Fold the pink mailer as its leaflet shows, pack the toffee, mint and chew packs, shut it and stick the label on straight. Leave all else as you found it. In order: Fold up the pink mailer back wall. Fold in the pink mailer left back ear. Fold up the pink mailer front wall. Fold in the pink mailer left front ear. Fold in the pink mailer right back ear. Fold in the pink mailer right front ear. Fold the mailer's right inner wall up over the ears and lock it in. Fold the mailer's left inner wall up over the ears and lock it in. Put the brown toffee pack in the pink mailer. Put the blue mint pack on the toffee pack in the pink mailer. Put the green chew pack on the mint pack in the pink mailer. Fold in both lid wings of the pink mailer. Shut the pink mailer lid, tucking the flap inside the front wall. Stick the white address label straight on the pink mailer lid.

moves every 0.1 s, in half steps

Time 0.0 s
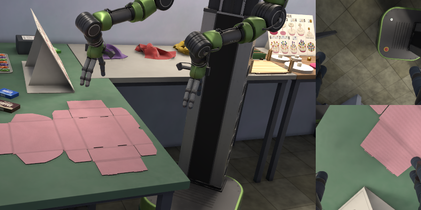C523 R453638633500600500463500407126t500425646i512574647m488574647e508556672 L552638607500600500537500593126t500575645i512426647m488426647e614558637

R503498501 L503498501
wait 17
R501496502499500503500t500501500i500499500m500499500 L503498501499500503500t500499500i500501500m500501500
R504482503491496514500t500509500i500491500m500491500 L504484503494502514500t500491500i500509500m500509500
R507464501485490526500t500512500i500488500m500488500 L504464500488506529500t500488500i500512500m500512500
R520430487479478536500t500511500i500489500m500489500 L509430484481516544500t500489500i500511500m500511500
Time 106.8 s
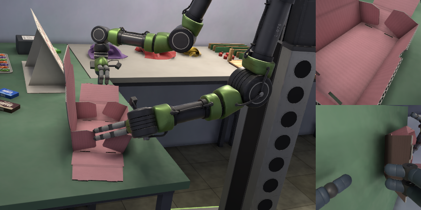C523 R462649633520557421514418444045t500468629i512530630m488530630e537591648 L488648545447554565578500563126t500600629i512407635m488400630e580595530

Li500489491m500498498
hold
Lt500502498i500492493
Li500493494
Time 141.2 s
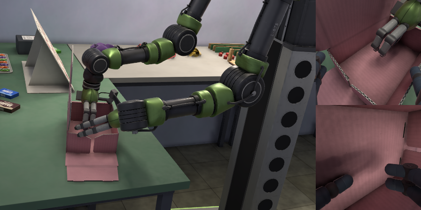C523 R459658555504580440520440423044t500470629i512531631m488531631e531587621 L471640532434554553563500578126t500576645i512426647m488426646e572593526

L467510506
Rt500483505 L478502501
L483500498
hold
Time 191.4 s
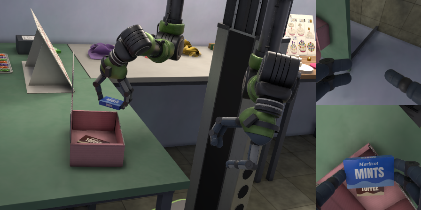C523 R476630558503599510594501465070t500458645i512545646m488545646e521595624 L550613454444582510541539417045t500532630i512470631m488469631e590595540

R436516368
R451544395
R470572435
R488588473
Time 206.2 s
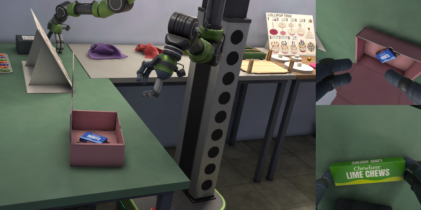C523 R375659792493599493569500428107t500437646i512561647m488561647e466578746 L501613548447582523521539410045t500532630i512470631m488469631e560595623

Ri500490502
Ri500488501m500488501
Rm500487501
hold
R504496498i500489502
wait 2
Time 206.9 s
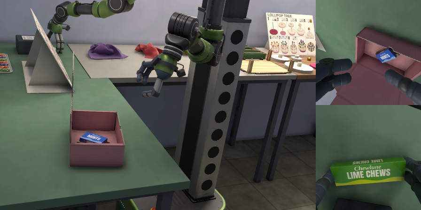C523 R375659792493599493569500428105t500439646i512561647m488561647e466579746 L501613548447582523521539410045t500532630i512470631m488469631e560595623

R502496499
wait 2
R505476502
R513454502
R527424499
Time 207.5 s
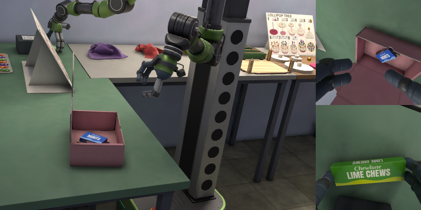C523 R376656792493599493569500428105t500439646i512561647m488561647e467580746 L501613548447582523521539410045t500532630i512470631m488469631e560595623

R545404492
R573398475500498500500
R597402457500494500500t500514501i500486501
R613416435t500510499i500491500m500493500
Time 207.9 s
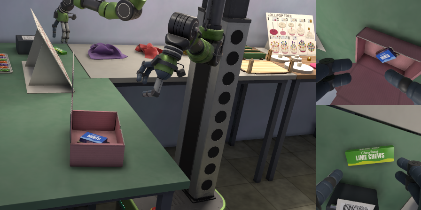C523 R383642790492599493569500428085t500450647i512553648m488550648e479587740 L501613548447582523521539410045t500532630i512470631m488469631e560595623

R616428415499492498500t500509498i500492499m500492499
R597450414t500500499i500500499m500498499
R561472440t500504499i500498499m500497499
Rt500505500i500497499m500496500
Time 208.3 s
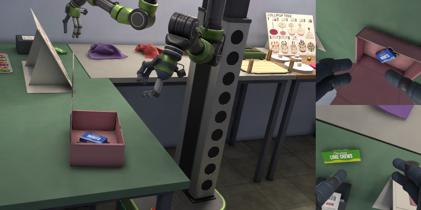C523 R401631776492599493572501430071t500457646i512546647m488544647e495593732 L501613548447582523521539410045t500532630i512470631m488469631e560595623

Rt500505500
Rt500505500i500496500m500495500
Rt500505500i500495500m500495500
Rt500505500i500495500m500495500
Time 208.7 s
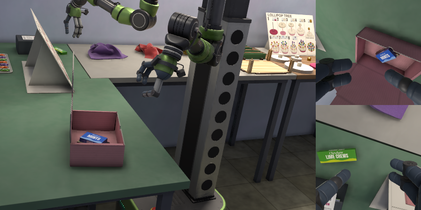C523 R402631775493600493572500431059t500464646i512541647m488539647e495593731 L501613548447582523521539410045t500532630i512470631m488469631e560595623

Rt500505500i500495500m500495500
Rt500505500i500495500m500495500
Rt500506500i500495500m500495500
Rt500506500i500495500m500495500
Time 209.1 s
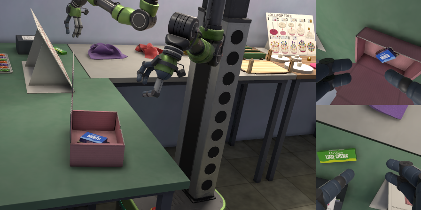C523 R402631775493600493572500431047t500470646i512536647m488533647e495593731 L501613548447582523521539410045t500532630i512470631m488469631e560595623

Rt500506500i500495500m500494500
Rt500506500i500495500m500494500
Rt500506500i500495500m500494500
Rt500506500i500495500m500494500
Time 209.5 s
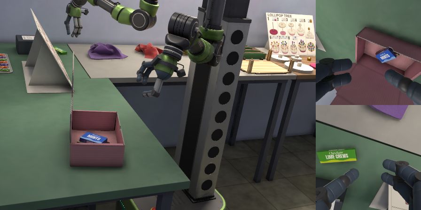C523 R402631775493600493572500431034t500477646i512530647m488527647e495593731 L501613548447582523521539410045t500532630i512470631m488469631e560595623

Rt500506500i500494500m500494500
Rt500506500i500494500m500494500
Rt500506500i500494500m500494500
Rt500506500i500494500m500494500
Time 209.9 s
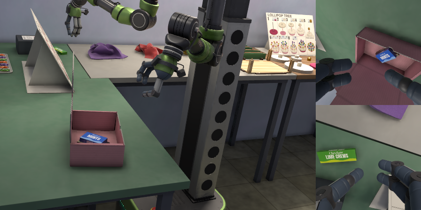C523 R402631775493600493572500431020t500485646i512523647m488520647e495593731 L501613548447582523521539410045t500532630i512470631m488469631e560595623

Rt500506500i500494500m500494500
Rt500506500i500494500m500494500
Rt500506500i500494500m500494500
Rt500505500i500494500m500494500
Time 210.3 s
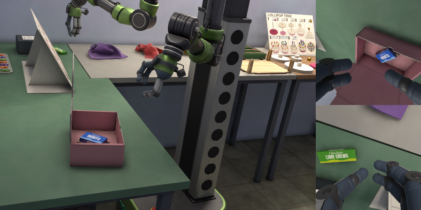C523 R402631775493600493572500431006t500492646i512516647m488513647e495593731 L501613548447582523521539410045t500532630i512470631m488469631e560595623

Rt500496500i500496500m500500499
R497498504501514502500t500484500i500506500m500510500
R492500506501530502500t500481500i500516500m500519500
R483500511501552502500t500478500i500521500m500524500
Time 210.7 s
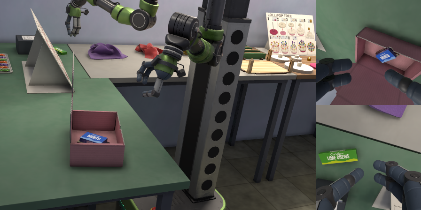C523 R402631776492599493567500426021t500481646i512519647m488519647e495593731 L501613548447582523521539410045t500532630i512470631m488469631e560595623

R476500515499570503500t500479500i500520500m500520500
R473502517500580504500
R472502520500584504500t500491499
R472506520502586504500
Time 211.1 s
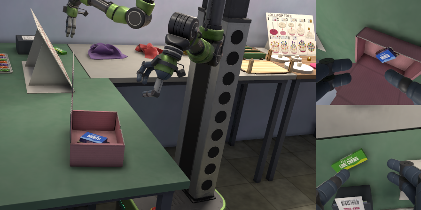C523 R397632778489599497531500405060t500461646i512538647m488538647e488591732 L501613548447582523521539410045t500532630i512470631m488469631e560595623

R472508520502588504500
R474512519502588504500
R474514519502586504500
R475518518502586504500
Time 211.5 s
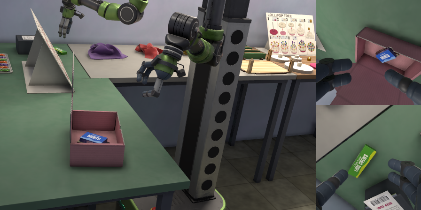C523 R393634782487599503481501402063t500459645i512539647m488539647e478587735 L501613548447582523521539410045t500532630i512470631m488469631e560595623

R477520517501586502500
R482518512499578503500
R485516510499566503500
R489514508501548502500
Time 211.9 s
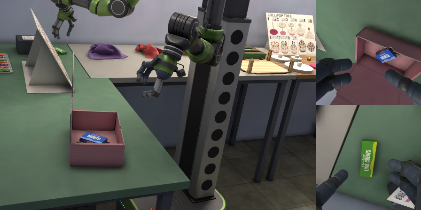C523 R389637784488599509440500420063t500459645i512539647m488539647e467581738 L501613548447582523521539410045t500532630i512470631m488469631e560595623

R491512509501532502500
R495506507
R497502504500508500500
hold
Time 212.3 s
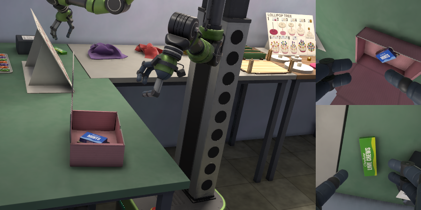C523 R387639786489599511429500429063t500459645i512539647m488539647e463579739 L501613548447582523521539410045t500532630i512470631m488469631e560595623

hold
hold
R497528506t500503500i500497499m500497499
R491558514t500505500i500495499m500495499
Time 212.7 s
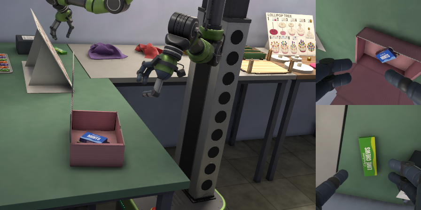C523 R387640786489599511429500430062t500460645i512538647m488538647e462578740 L501613548447582523521539410045t500532630i512470631m488469631e560595623

R489582517t500505500i500495500m500495500
R488586516t500505500i500495500m500495500
R493572508t500505500i500495500m500495500
R499554503t500505500i500495500m500495500
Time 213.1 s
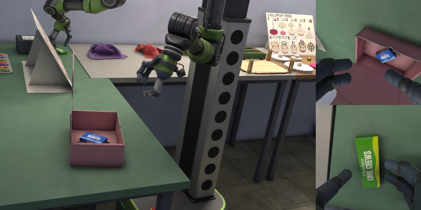C523 R385654788490599511429500430049t500466645i512532646m488532646e456573743 L501613548447582523521539410045t500532630i512470631m488469631e560595623

R503532501t500505500i500495500m500495500
R503518501t500505500i500495500m500495500
Rt500505500i500495500m500495500
Rt500505500i500495500m500495500
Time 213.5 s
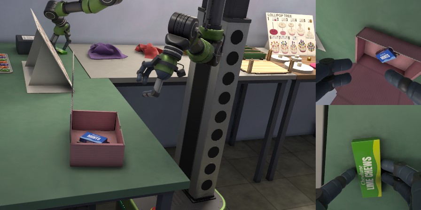C523 R385658788489599511429500430039t500471645i512527646m488527646e454571743 L501613548447582523521539410045t500532630i512470631m488469631e560595623

Rt500505500i500496500m500495500
Rt500502500i500496500m500495500
Rt500502500i500499500m500498500
Rt500508497i500494498m500494498
Rt500514495i500490497m500490497
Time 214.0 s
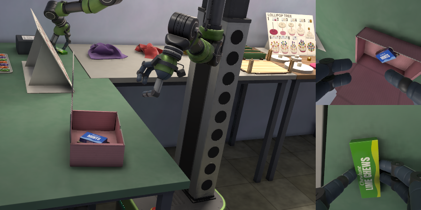C523 R385659789489599511429500430033t500474645i512524646m488524647e454571743 L501613548447582523521539410045t500532630i512470631m488469631e560595623

Rt500516495i500489497m500489497
R504488498i500489497m500488496
R506472499
R512448496
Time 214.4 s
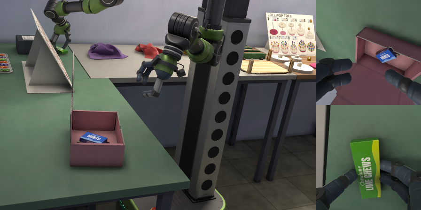C523 R385657788489599511429500430031t500476645i512524646m488524646e455572743 L501613548447582523521539410045t500532630i512470631m488469631e560595623

R521426493
R539412484500490500500
R561408470500474500500
R579410453500456500500
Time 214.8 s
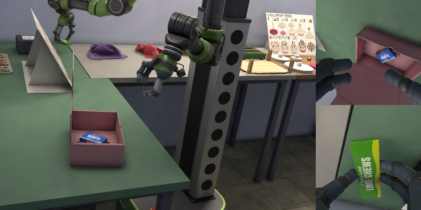C523 R391643785488599510435500424031t500476645i512524646m488524646e466580739 L501613548447582523521539410045t500532630i512470631m488469631e560595623

R594418434500444500500
R600430415500436500500
R598448395500434500500
R593460385500432500500
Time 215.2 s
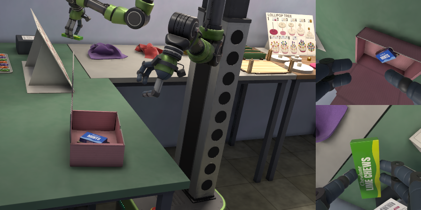C523 R407632771485599506465500406031t500476645i512524646m488524646e488591730 L501613548447582523521539410045t500532630i512470631m488469631e560595623

R588470376499432498500
R584474373499430498500
R578478370500430500500
R571482366500432500500
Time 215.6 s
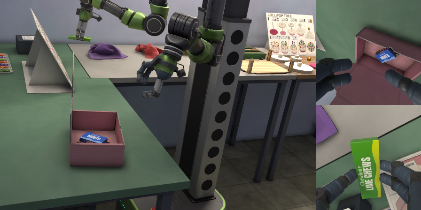C523 R418628752484599500499500400031t500476645i512524646m488524646e510595723 L501613548447582523521539410045t500532630i512470631m488469631e560595623

R560486361500432500500
R550490355499432498500
R542494353497430499500
R537498353497430499500
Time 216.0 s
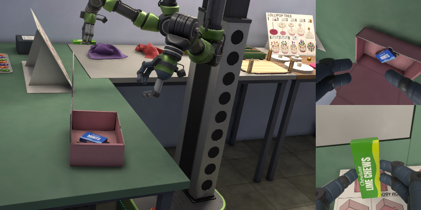C523 R428626726486599495542501409031t500476645i512524646m488524646e524594724 L501613548447582523521539410045t500532630i512470631m488469631e560595623

R536498351497432499500
R535498350497432499500
R535498350497432499500
R534498355497434499500
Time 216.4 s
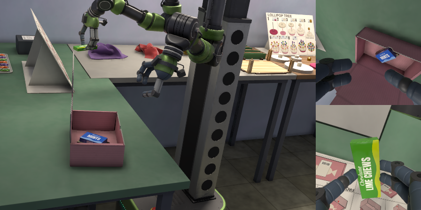C523 R434626701490599490573501432031t500476645i512524646m488524646e528594729 L501613548447582523521539410045t500532630i512470631m488469631e560595623

R530498373497442499500
R524500396496452500500
R518500423496464500500
R512500446497474499500
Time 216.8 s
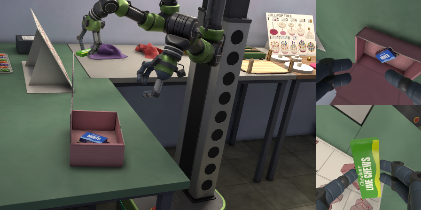C523 R438626684493599487588500453031t500476645i512524646m488524646e525594731 L501613548447582523521539410045t500532630i512470631m488469631e560595623

hold
R505500488
R503500496498498501500
hold
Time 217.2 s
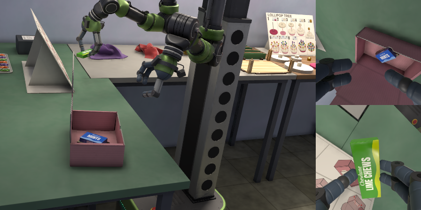C523 R438626681494599486590500457031t500476645i512524646m488524646e524594731 L501613548447582523521539410045t500532630i512470631m488469631e560595623

hold
R501498502
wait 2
R500500504
hold
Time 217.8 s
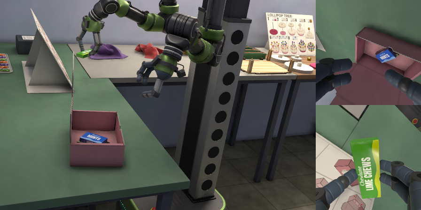C523 R438626681493599486590500457031t500476645i512524646m488524646e525594731 L501613548447582523521539410045t500532630i512470631m488469631e560595623

hold
hold
hold
B500502499
B499508498
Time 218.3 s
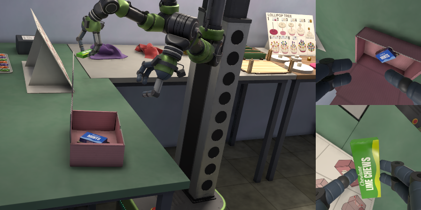C523 R438626682493599486590500457031t500476645i512524646m488524646e525594731 L501613548447582523521539410045t500532630i512470631m488469631e560595623

B498516496
B498524493
R506496494 B497531491
B496538489
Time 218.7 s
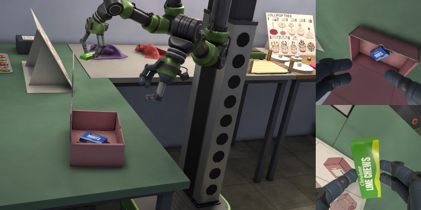C523 R443626676493599486590500456031t500476645i512524646m488524646e531594723 L503613541448582524520538410045t500532630i512470631m488469631e564595614

B496544488
B496550486
B495554484
B495558483
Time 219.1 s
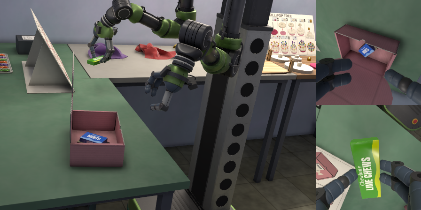C523 R455626660493599486587500451031t500476645i512524646m488524646e543594705 L508613522449582526515539409045t500532630i512470631m488469631e571595595

B495562483
Rt500513496i500488496m500487496 B494565482
B494566481
B494567481
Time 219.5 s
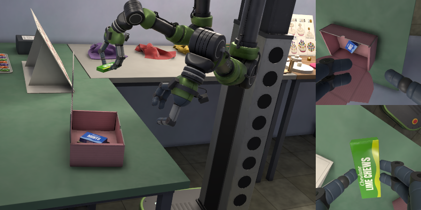C523 R466626642492599487585500447031t500476645i512523646m488524646e558594681 L513613502450582529511539408045t500532630i512470631m488469631e580595570

B494567481
B494566481
B495565481
B495562482
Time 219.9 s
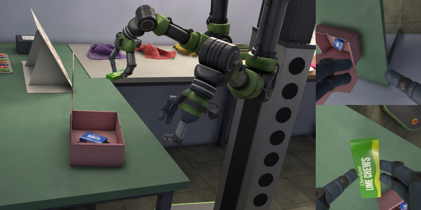C523 R480626619491599487581500442031t500476645i512523646m488524646e572594655 L517613477452582532505539408045t500532630i512470631m488469631e588595543

B495558483
B495554485
B495549486
B496543487
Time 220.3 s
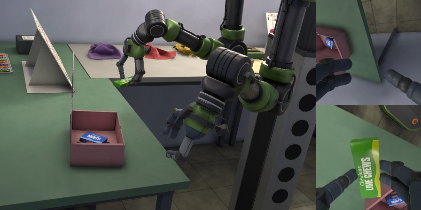C523 R488626603490599488578500438031t500476645i512523646m488524646e583594633 L519613458454582534500539408045t500532630i512470631m488469631e593595520

B496537489
B497531492
B498524494
B499516495
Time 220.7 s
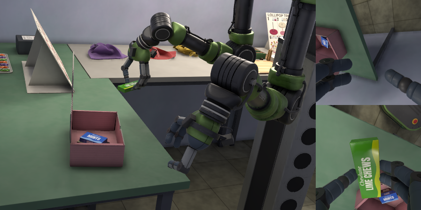C523 R493626593490599488577500436031t500476645i512523646m488524646e589594620 L520613448455582535498539408045t500532630i512470631m488469631e596595507

B499508497
hold
hold
hold
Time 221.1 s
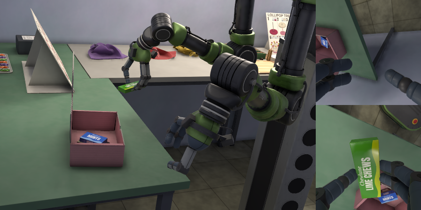C523 R493626593490599488577500436031t500476645i512523646m488524646e590594619 L520613448455582535498539408045t500532630i512470631m488469631e596595505

hold
hold
hold
Lt500506505i500495505m500495505
